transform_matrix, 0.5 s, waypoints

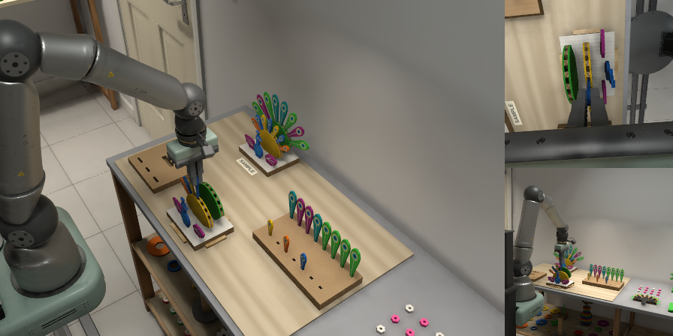R 414 -43 164, 0 0 -100, -100 1 0, 5. Camera 12 -855 971, 43 62 -65, 82 -58 0
matrix: -0.008 -1.000 -0.002 0.414 -1.000 0.008 -0.003 -0.043 0.003 0.002 -1.000 0.164; gripper: 0.005

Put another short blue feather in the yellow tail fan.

matrix: -0.008 -1.000 -0.001 0.414 -1.000 0.008 -0.004 -0.044 0.004 0.001 -1.000 0.152; gripper: 0.006
